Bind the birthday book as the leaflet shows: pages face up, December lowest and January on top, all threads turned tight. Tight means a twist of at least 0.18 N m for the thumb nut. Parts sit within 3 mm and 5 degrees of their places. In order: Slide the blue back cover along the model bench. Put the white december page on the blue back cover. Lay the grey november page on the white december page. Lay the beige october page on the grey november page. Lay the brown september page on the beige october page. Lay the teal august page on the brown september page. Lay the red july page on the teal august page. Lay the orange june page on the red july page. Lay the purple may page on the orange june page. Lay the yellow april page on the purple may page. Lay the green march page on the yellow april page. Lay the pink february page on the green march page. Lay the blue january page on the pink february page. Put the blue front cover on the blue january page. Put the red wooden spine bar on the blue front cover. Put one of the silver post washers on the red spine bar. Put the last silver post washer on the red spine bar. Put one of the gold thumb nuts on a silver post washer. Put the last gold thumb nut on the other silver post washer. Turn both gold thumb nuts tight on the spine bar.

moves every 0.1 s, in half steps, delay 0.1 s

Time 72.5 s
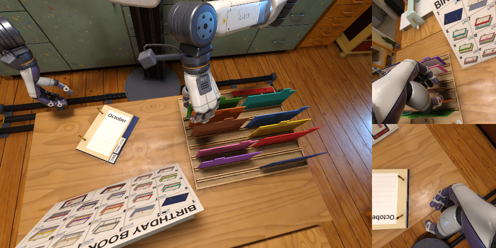C566 R403638333561579510441553439031t515524624i521570625m504570625r487571621l473573609e331599404 L515605308491599512452485586026t515474624i521433625m504432626r488432622l472430609e570569378

L614534514483536491500
L587548508488530495500
L555554505492520497500
L526544502496512498500
L506526499
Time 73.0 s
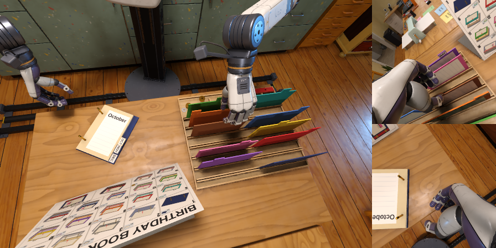C566 R403637334560579510441553439031t515524624i521570625m504570625r487571621l473573609e331599404 L541614311500600501478499598026t515474624i521433625m504432626r488432622l472430609e586572401

L500512500
hold
hold
hold
L500520498t500495500i500505500m500506500r500505500l500505500
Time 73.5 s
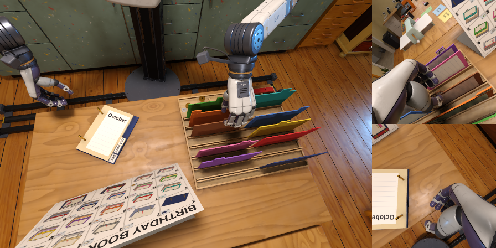C566 R403638333560579510441553439031t515524624i521570625m504570625r487571621l473573609e331599404 L541618311500600500480500598026t515474624i521433625m504432626r488432622l472430609e587573402

L500542498
L500558500t500497500i500502500m500502500r500505500l500505500
L500558502t501492498i500504499m500502499
L500542502t500499500i500501500
L500522500t500493498i500504499m500503499
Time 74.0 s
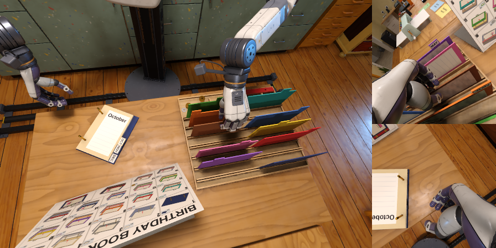C566 R403638333560579510441553439031t515524624i521570625m504570625r487571621l473573609e331599404 L541629311500600500480500598013t516466624i521438625m504437625r488437622l472436609e587575402

L500508500t501487496i499507498m500505499
Lt500502501i500499501m500500501
Li500497501m500498501
Lt499510503
L500500500t499504501
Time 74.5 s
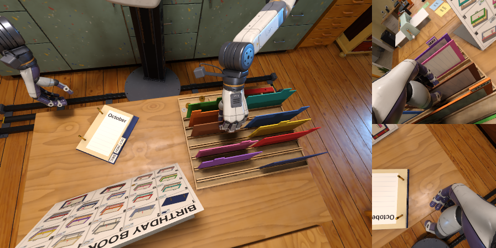C566 R403638333560579510441553439031t515524624i521570625m504570625r487571621l473573609e331599404 L541631311500600500480500598012t515466624i521439625m504439625r488437622l472436609e587576402

Lt501490499i500507499m500507499r500505500l500505500
Lt504477493i500511496m500511495
Lt504477492i500511496m501511495
Lt504479490i499511495m501510494
Lt504474486i499511495m501510494
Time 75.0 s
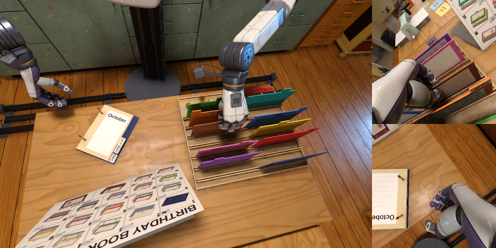C566 R403638333560579510441553439031t515524624i521570625m504570625r487571621l473573609e331599404 L541631311500600500480500598000t517458623i522445624m504444623r488442622l472441609e587576402

hold
hold
Lm500511494
Li499512495r499501500
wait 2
L500486500
L500468500
L500436500
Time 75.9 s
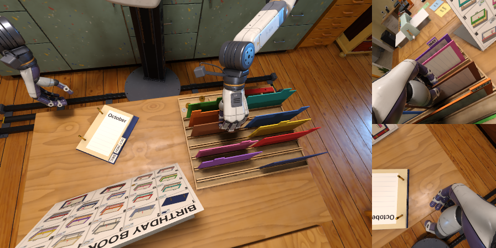C566 R403638333560579510441553439031t515524624i521570625m504570625r487571621l473573609e331599404 L542629311500600500481500598000t517456622i522444624m505444623r487442622l472441609e587576402

L500410500e502478500
L500384502e499470494
L496370500e495470490
L486368499500498500500e488470477
L468382499502496502500
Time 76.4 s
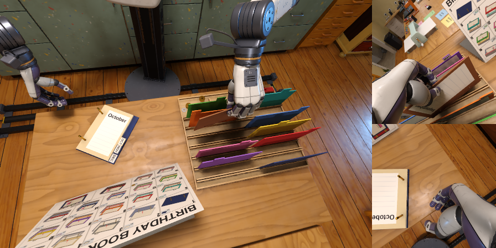C566 R403637333560579510441553439031t515524624i521570625m504570625r487571621l473573609e331599404 L541603311500600500480500598000t518456622i522443624m505445623r487443622l472441609e586570402

L429420496506488501500
L395460493510480503500
L379494491514472505500
L379508491517466507500e417484405
L383516492521464510500e412482413
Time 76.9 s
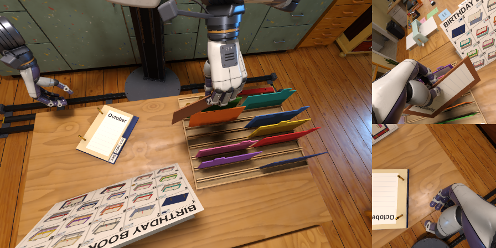C566 R403638333560579510441553439031t515524624i521570625m504570625r487571621l473573609e331599404 L519589310496600507465492593000t518456622i522443624m505445623r487443622l472441609e575564384

L387520492521464514500
L391524492524466516500
L391530492524468520500e421492449
L393534491524470524500e424494457
L395538493522472526500e428510462
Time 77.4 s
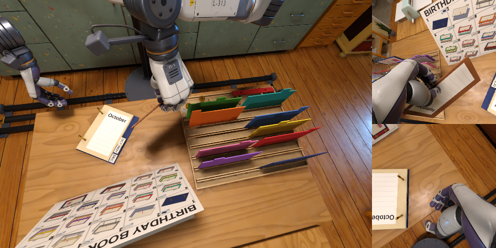C566 R403638333560579510441553439031t515524624i521570625m504570625r487571621l473573609e331599404 L490595308477595523441468574000t518456622i522443624m505445623r487443622l472441609e553562365

L397546495525474530500e433532466
L401552495523476534500e446542475
L405560494523476538500e456550482
L413570496522478540500
L423582495522478544500
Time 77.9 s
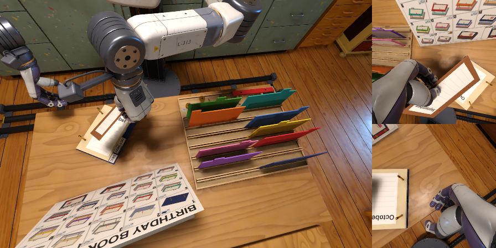C566 R403638333560579510441553439031t515524624i521570625m504570625r487571621l473573609e331599404 L463608307446577533441437551000t518456622i522443624m505445623r487443622l472441609e537569357

L435594496520480548500
L453600496521482550500
L472598498519484553500
L488588499517486551500
L498572500512488545500
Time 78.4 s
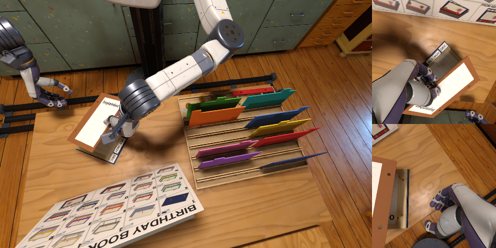C566 R403638333560579510441553439031t515524624i521570625m504570625r487571621l473573609e331599404 L448630306415541533468410529000t518456622i522443624m505445623r487443622l472441609e536591359

L502548500509492533500
L504530500504496522500
L502514500501498512500
hold
hold
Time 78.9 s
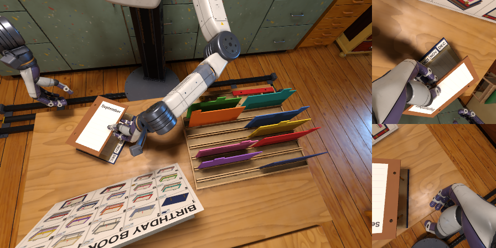C566 R403638333561579510441553439031t515524624i521570625m504570625r487571621l473573609e331599404 L448638306406519530488403522000t518456622i522443624m505445623r487443622l472441609e538605365

hold
L500504500
L500508502500500498500
L498516504498500498500
L498520504496498498500
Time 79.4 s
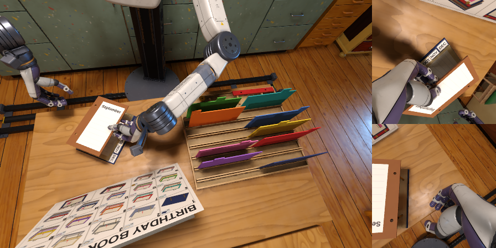C566 R403638333560579510441553439031t515524624i521570625m504570625r487571621l473573609e331599404 L448640306407520530487403523000t518456622i522443624m505445623r487443622l472441609e538605365

L500522504
L500520502498500498500
L500516500
L500510500
L500504500
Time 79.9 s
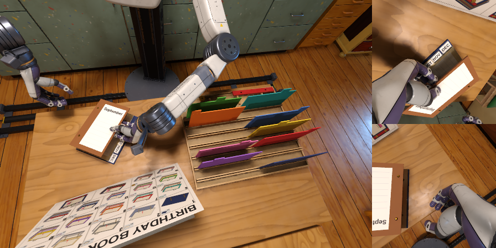C566 R403638333560579510441553439031t515524624i521570625m504570625r487571621l473573609e331599404 L447645307407521529486404525000t518456622i522443624m505445623r487443622l472441609e538607366

hold
hold
L500510500497500494500
L498522500497500486500
L496528500494500482500
L498526500495498484500
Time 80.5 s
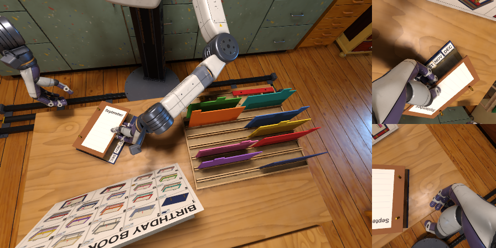C566 R403638333560579510441553439031t515524624i521570625m504570625r487571621l473573609e331599404 L447648307408527529480406526000t518455622i522443624m505445623r487443622l472441609e538607366

L498516500495498490500
L500506500
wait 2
Lt501488494i499507497m500505497
Lt500501500i500501500m500501500
L500498500t500502500i500498500m500498500r500498500l500498500
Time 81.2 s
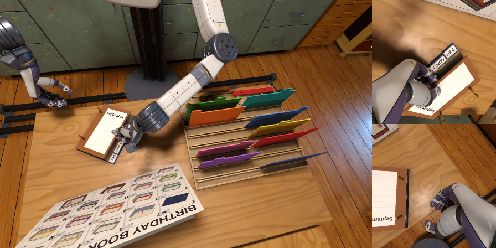C566 R403638333561579510441553439031t515524624i521570625m504570625r487571621l473573609e331599404 L447651307410533527474408528000t518456622i522442624m505445623r487443622l472441609e537607366

Lt500503500i500496500m500496500r500495500l500495500
Lt499512501i500490501m500489501r500490500l500491500
Lt498515502i500489501m500489502r500491500l500491500
Lt498512502i499493501m499491502
Lt498506501i499500500m499492502r501494500
